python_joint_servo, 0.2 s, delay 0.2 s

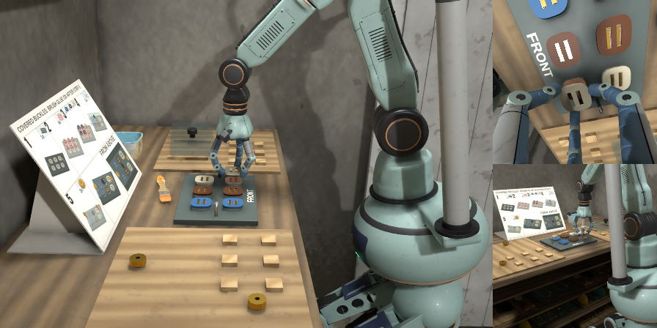R joints 7 5 122 1 42 37, 358 -50 60, -1 -1 -100, 71 -71 0, 47, tips 0 -32 146, 27 16 146, -27 16 146. Torso joints 150. Base. Camera 361 1170 539, -3 -93 -36, -100 2 3
arm.servo_j([0.129, 0.087, 2.132, 0.023, 0.731, 0.644])
arm.gripper.move(0.047)
arm.move_thumb(0.000, -0.032, 0.146)
arm.move_index(0.027, 0.016, 0.146)
arm.move_middle(-0.027, 0.016, 0.146)
torso.move(0.150)
base.move(0.000, 0.000, 0.000)

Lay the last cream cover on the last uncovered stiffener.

arm.servo_j([0.127, 0.126, 2.148, 0.034, 0.672, 0.636])
arm.gripper.move(0.032)
arm.move_thumb(0.000, -0.022, 0.143)
arm.move_index(0.017, 0.008, 0.143)
arm.move_middle(-0.017, 0.009, 0.143)
